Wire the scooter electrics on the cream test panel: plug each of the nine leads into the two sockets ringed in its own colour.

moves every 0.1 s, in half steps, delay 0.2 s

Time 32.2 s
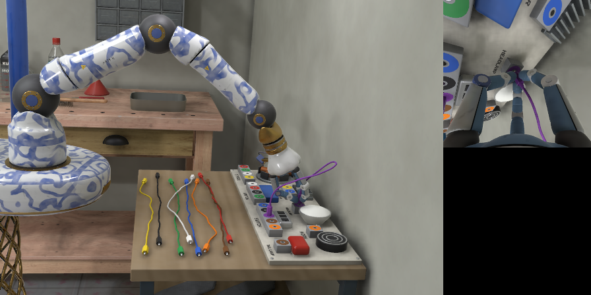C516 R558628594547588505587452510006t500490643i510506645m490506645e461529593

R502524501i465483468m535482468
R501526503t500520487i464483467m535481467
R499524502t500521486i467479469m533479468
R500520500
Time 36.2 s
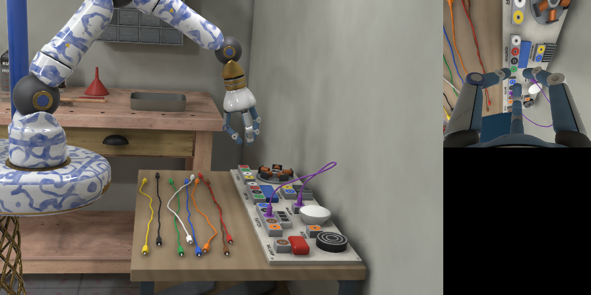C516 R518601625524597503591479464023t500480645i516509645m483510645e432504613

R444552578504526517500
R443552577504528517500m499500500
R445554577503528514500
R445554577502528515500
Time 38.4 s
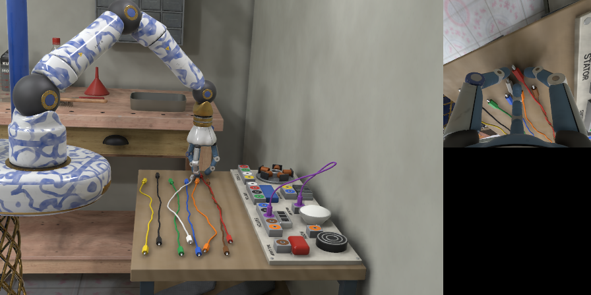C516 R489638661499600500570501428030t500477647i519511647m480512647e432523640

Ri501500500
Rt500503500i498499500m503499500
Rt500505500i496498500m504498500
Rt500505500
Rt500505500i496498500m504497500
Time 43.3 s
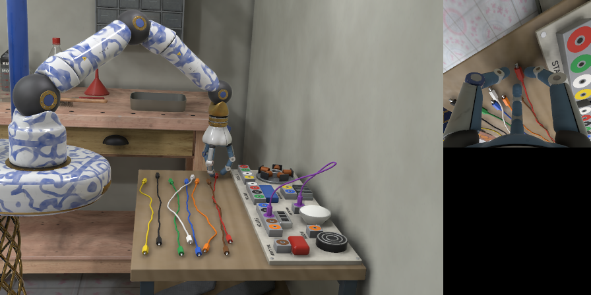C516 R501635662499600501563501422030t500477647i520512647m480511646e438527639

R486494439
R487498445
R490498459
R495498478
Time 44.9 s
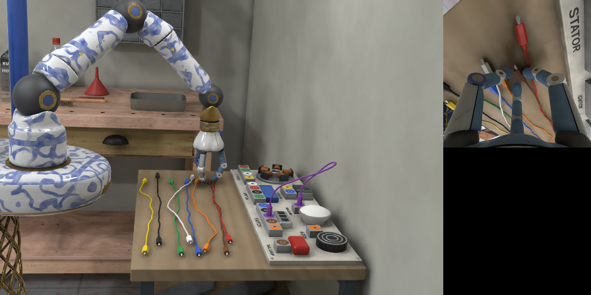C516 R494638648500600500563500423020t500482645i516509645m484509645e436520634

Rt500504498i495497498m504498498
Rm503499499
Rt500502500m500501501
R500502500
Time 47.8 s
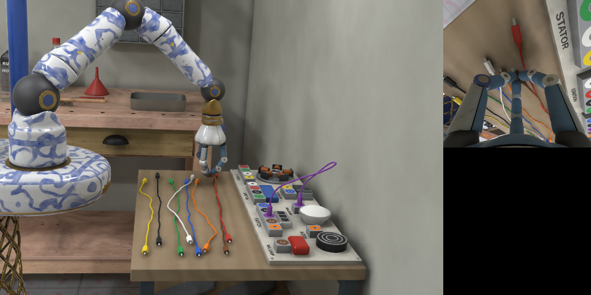C516 R497632648500600500558500419006t500490644i510505644m489505644e436519633

R535504501500536500500e515528514
R535504501501534498500t500503498i493497496m507498496e513528513
R525512501501526498500t500504498i492496496m508497496
R516520501500516500500
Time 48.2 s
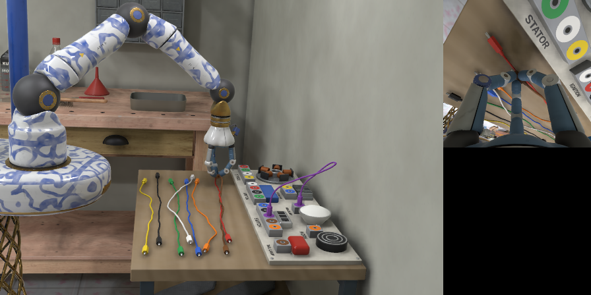C516 R504633648499600500536500407006t500490644i510505644m489505644e439525636

R510518499
R504514500
R500508500t500500499i496499498m504499498
R500504500t500492502i503504501m497504501
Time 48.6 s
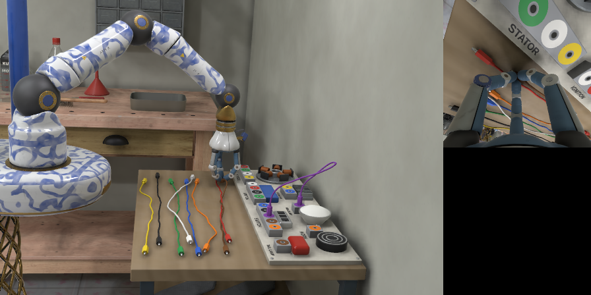C516 R507637648499600500529500404005t500491643i510504644m490504644e441529637

Rt500487504i508507503m492506503
Rt500487504i510507503m491507503
Rt500491502
Ri503502501m497502501
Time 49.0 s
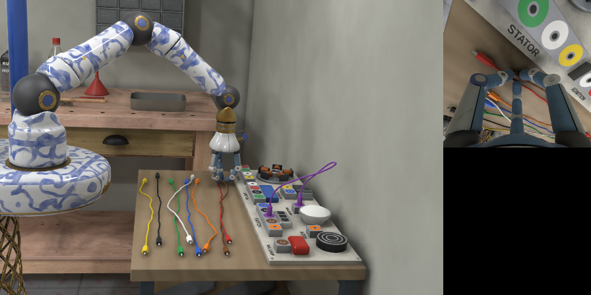C516 R507638648499600500529500404022t500480646i516509646m484509646e441529637

Rt500499500
Rt500501500
hold
R500498500
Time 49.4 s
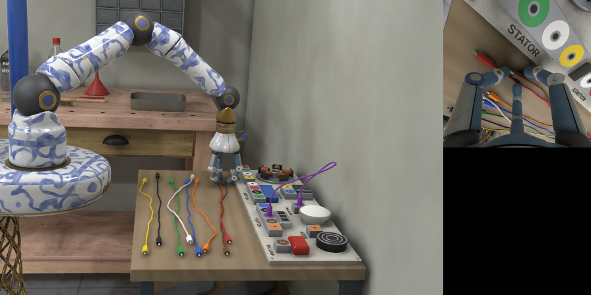C516 R507638648499600500529500404029t500477647i519511647m481511647e441529637

R500490500
R500482500t500503500i498498500m503498500
R496478502503506499500t500503499i496497498m504498498
R493478507506512501500t500506498i491495496m508495496
R491484515509520501500t500501500i497499499m502499499
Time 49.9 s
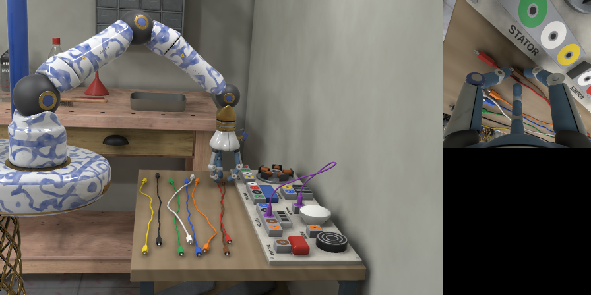C516 R507635649499600500529501404026t500479647i518510647m482510647e440527636

R487494520512528500500t500504499i495497498m505497498
R485498524514530500500t500499501i504502502m497502502
R484498523515530502500t500499501
R482500524515532502500
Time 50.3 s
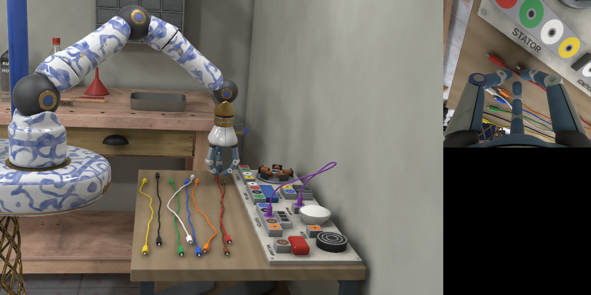C516 R504632652500600508512508401015t500483645i512507645m487507644e438524635

R485500524513530501500m498501501
R487498520512524500500
R490500513509518501500
R494500506
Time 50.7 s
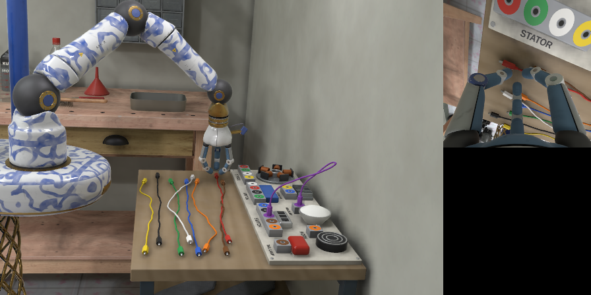C516 R501632658502598518490518402021t500481647i516509646m484509646e437521635

R499498502503502499500
hold
hold
hold
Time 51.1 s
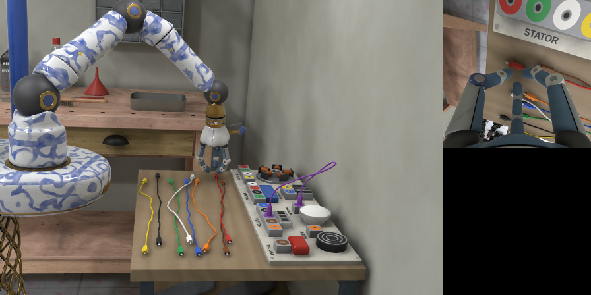C516 R500632659503598521484522404022t500481647i516509646m484510646e436520634

R505502503500486500500
R511506505500472500500
R516506505500466500500
R514506504499468502500
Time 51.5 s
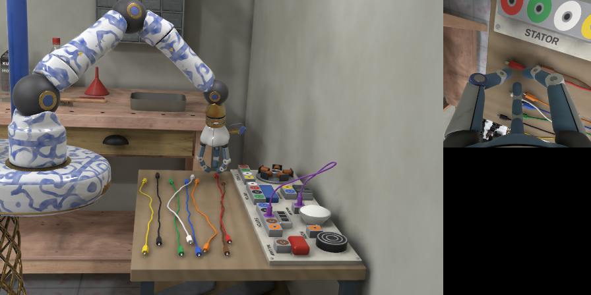C516 R501633660501598522491522403022t500481647i516509646m484510646e438522633

R507510504500480500500
R502514504
R500518504
R500520504500500500500
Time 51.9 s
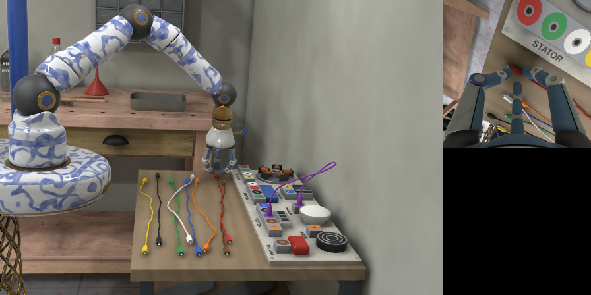C516 R503635661497598521509522403022t500481647i516509646m484510646e442525633

R499514506
R497506508
R498508511t500498501
R498508511t500501501i498499500m502499500
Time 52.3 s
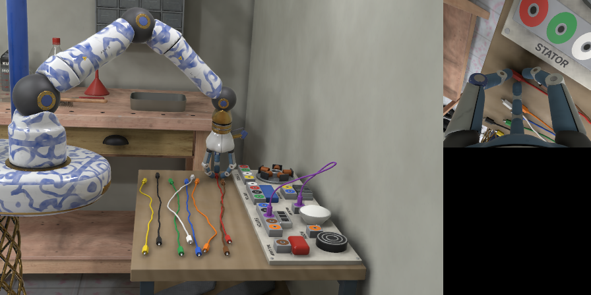C516 R503637662498598522509522403021t500483646i516509646m484510646e442527634

R497508508504500500500t500499501i496498500m504498500
R499510506511500502500
R500510504512500503500i496498500m504498500
R499510506513500501500i496498500m499500500
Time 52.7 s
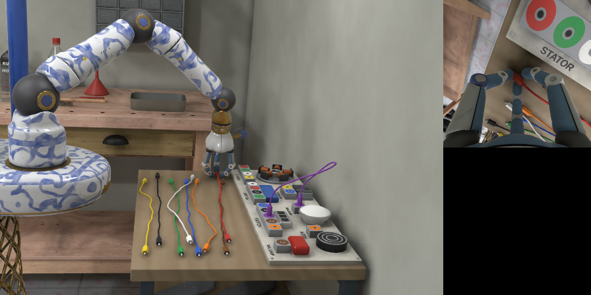C516 R503638664497597524509524403016t500485645i514508646m486508646e443527633

R499504506511500502500t500504498i497498498m503498498
R497494505506500501500t500513494i488493493m513493493
R498478503t500521489i479488485m523487485e491488499
R499464502t500519489i476487482m526486482e486482500
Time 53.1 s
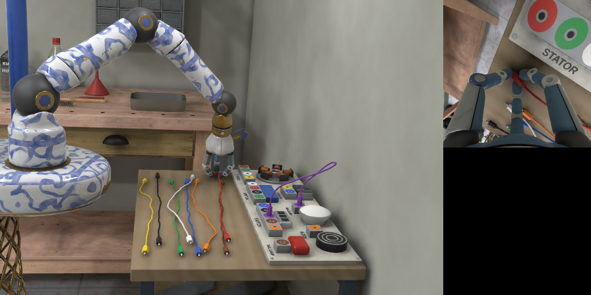C516 R503638665496595532509532406014t500483646i511506646m487507646e445526630

R500474500t500515491i476488482e491486499
R501490498t500514492e498496499
R500498500502500501500i476489483
hold
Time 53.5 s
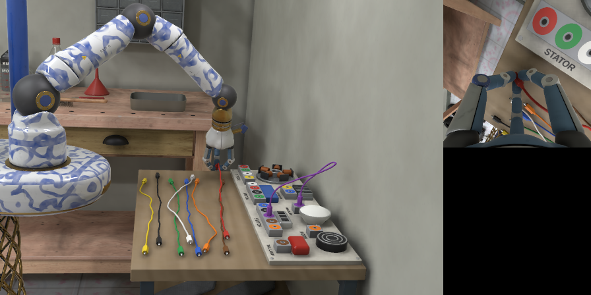C516 R502633665496595532509533406007t500489644i510504644m489505645e443524630

Rm524488483
hold
hold
hold
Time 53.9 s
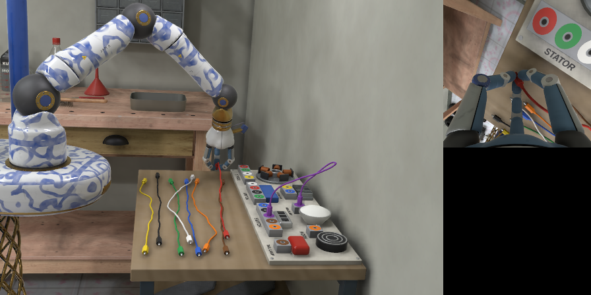C516 R502633665496594533508533406007t500489644i510504644m489505645e443524629

R502496489494500499500i475490483m525488482
R504490474487498499500
R509482456479496496500
R514478440470496495500
R520476434465496495500
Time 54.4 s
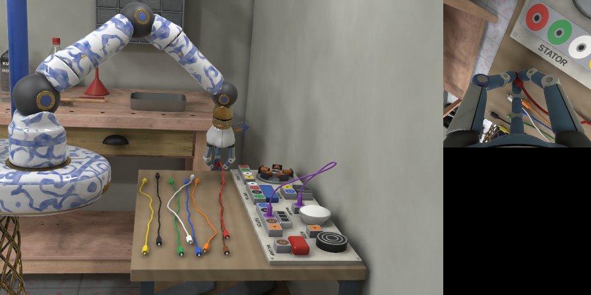C516 R504631660497597525510525404007t500489644i510505644m489506645e441523631

R528476432463496496500
R535478432461496495500i475491483m525489482
R543480435461496495500
R548482438461496495500
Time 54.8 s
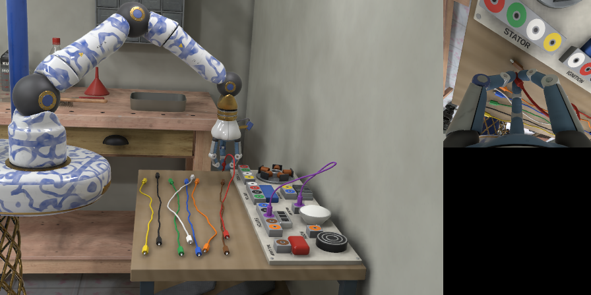C516 R509626644500600498513498401007t500489644i510505644m489506645e439524635

R552484443461494495500
R556490448463494496500
R559498450463496496500t500513493i474491482m526489481
R551508459468496494500
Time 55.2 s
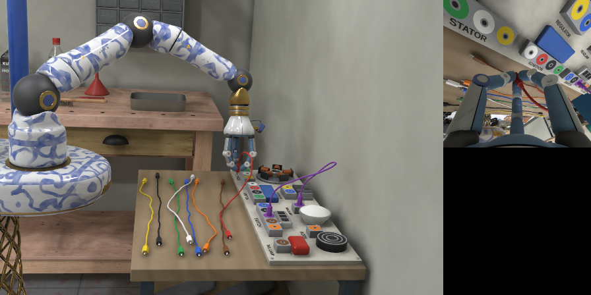C516 R521622631504596471516470406007t500489644i510505644m489506645e443534638

R540514470477496495500
R524514484486498496500
R510512492494498499500
R502506497
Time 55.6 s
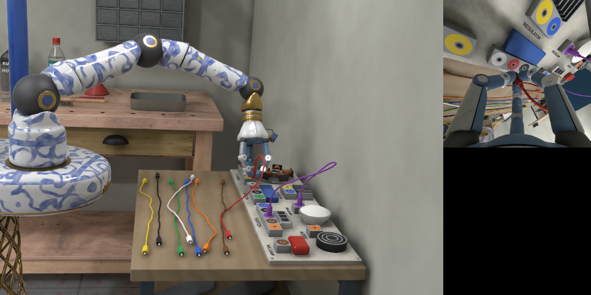C516 R530625623507589454517454413007t500489644i510505644m490506645e449546639

R500502500
hold
Rt500512494i473492482m527489481
hold
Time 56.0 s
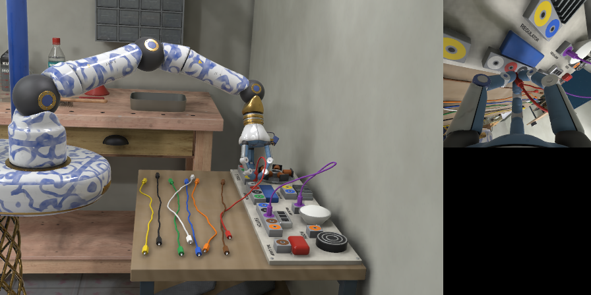C516 R530626623507588454518453414007t500489644i510505644m490506645e449546639

hold
hold
R502506501501500498500
R501514503500500496500
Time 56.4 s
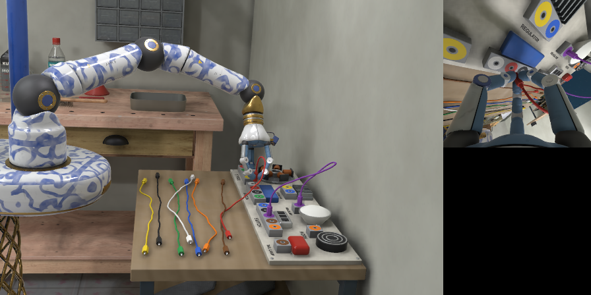C516 R530626623508588454518453414007t500489644i510506644m490506645e449546639

R498514499
R496510495
R496508495
R498508499
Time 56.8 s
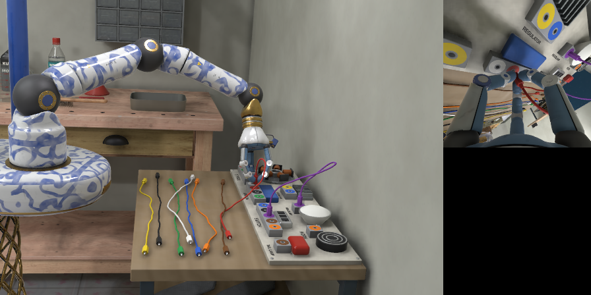C516 R530628623509588454517453413007t500489644i510506644m490506645e448547640

R500510500
R501512498t500510494i473491481m526490481
R501510498
hold
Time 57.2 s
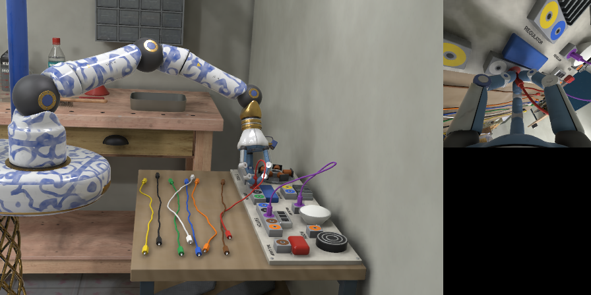C516 R530630623509588454517453413007t500490644i510506644m490507645e448547640

Rm527489481
hold
R499506497t500513493i469489476m532486474
R499512497t500517489i465486469m536483467
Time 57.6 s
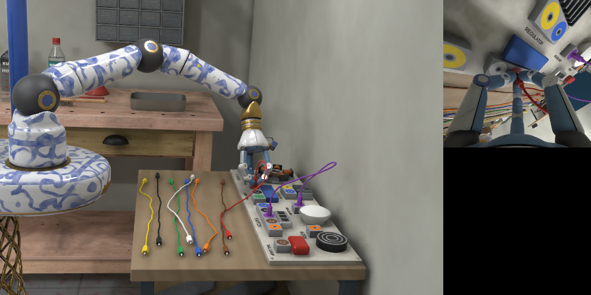C516 R530630623509588454517453413007t500490643i510506644m490507644e448548640

R502516497t500518489i464485468m537483466
R502518497
R499518497m536483467
R498518496m535483469
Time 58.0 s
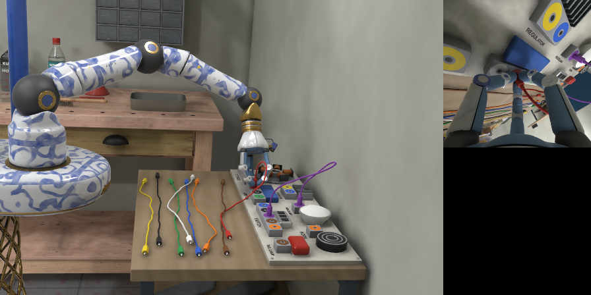C516 R530631623510588454517453413006t500491642i509507644m490507644e449548640

R499518494t500520486i469480471m532479471
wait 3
R499508497
R498502499t500515490i475484480m526484480
R500502500t500506497i490494495m510494495
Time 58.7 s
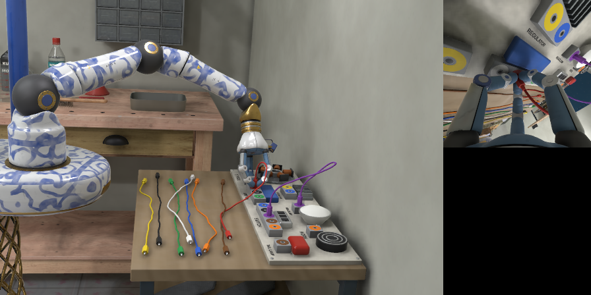C516 R530631623510588454517453413005t500492642i509507644m490507644e449548641

Rt500500499i500501500m500501500
Rt500500499i500501500m499501500
Rt500499499i501501499
R499502497t500499500i500500499
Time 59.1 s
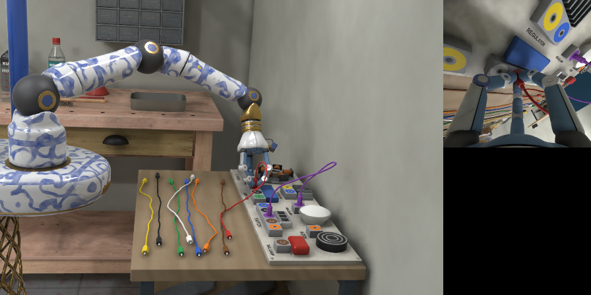C516 R530631623509588454517453413009t500491642i511507645m488508645e449548641

R499500497t500497501i501500499m499500499
R500494500
R500486504t500496502i501501500m498501500
R497472517t500486504i509505501m491505501
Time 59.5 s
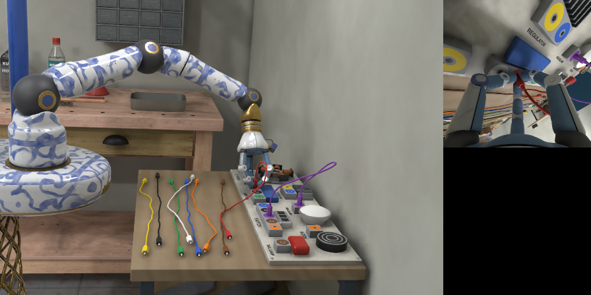C516 R530631623509588454517453413012t500489641i512508644m487509645e449548640

R493458531t500485504i511506502m490505502
R490448543i511505502m491504502
R491442549501502498500t500494501i506503501m494502501
R488440546506502499500t500497501
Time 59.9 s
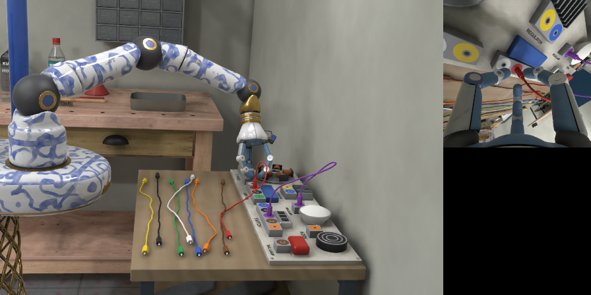C516 R528623629509588454517453413035t500475646i522513646m478513646e446545642

R483446539509502496500
R477468526517504492500i501500500e463452510
R472490518526506488500t500499500
R468506510532508487500
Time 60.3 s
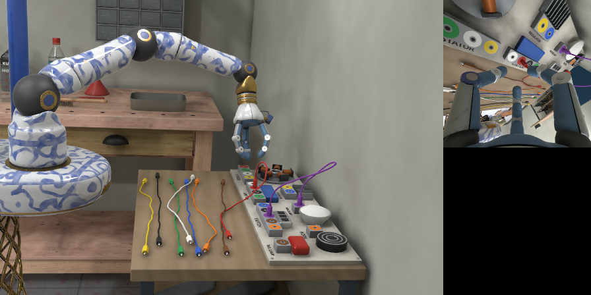C516 R525612638512591461513459410041t500472647i525515646m475514647e441537643

R465516507535508486500t500503500i498499500m502499500
R462520507535506489500t500506500i493496500m504498500
R460522508536506494500t500505500i492495500m504498500
R462526507536508503500t500505500i496498500m504498500
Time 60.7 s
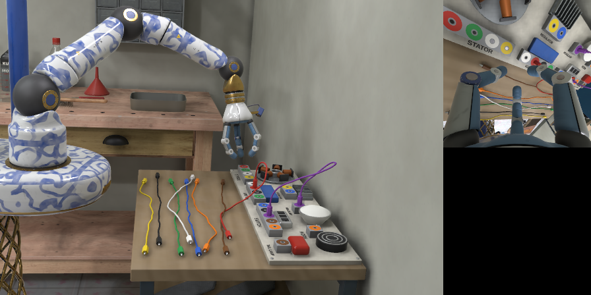C516 R518616641520597483505482402037t500474647i523513646m476514647e432523640

R462532507535508508500t500505500i496498500m504498500
R467536508531508515500m504497500
R474538505528508520500t500503499i496498498m504498498
R483542504524508522500t500511495i485491493m515492493
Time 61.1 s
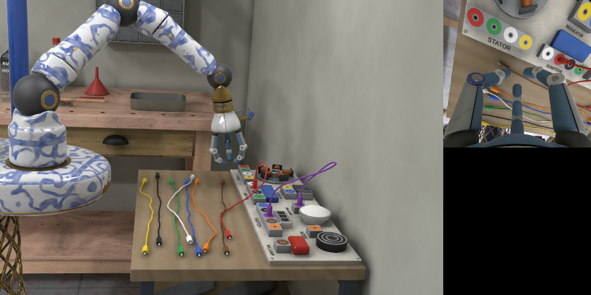C516 R509622644515599507500507400025t500480646i517510647m481511647e433516632

R489544503521508520500t500502499i498498499m503499499
R492536502513504513500t500507497i492495496m509495496
R496524500506502509500t500494503i508505504m494503504
R498510499
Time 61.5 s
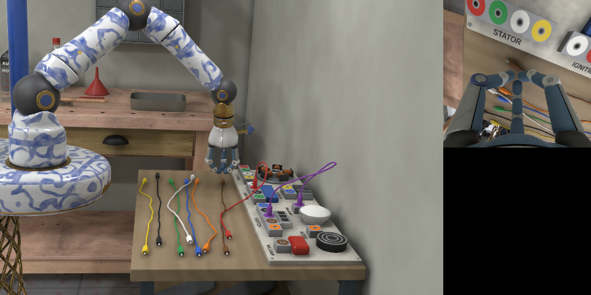C516 R506631645502598521493521402010t500486644i510505643m489507643e442519626

R498504499
Ri503502501
hold
hold
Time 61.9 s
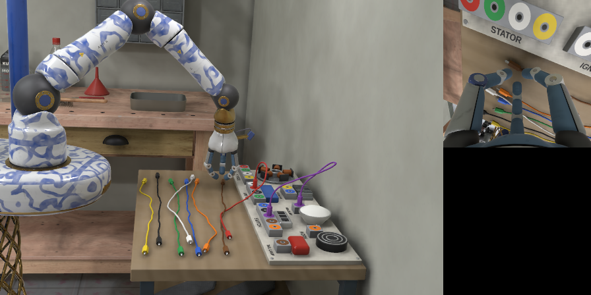C516 R506632645501598522492522403021t500481646i516510646m484509647e443520626

R507512507501498498500
R511524512
R510526511
R503522507
R500512507
